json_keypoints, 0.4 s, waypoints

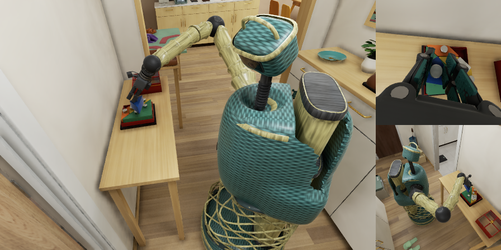R 705 -127 196, 59 13 -80, 21 -98 -1, 26. Base. Camera 104 673 775, 26 -72 -65, -95 -30 -5
{"arm": {"points": [634.3, -143.3, 291.8, 700.3, -104.8, 196.4, 710.1, -149.8, 196.1]}, "base": [0.0, 0.0, 0.000]}

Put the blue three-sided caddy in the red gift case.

{"arm": {"points": [757.3, -182.5, 274.5, 832.8, -185.6, 179.6, 822.7, -220.0, 179.4]}, "base": [0.1, 0.0, 0.000]}
